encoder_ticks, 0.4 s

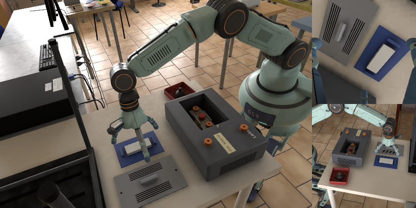R joints 20 41 63 16 66 84, 592 -171 85, 7 18 -98, -34 -92 -19, 142, tips 0 -95 139, 82 47 139, -82 47 139. Torso joints 138. Base. Camera 825 254 664, -46 -60 -65, -74 67 -9
2279,2515,2760,2234,2800,2998,142,0,-95,139,82,47,139,-82,47,139,138,0,0,2048

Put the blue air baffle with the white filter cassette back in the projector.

2277,2529,2777,2238,2768,2989,142,0,-95,139,82,48,139,-82,47,139,138,0,0,2048
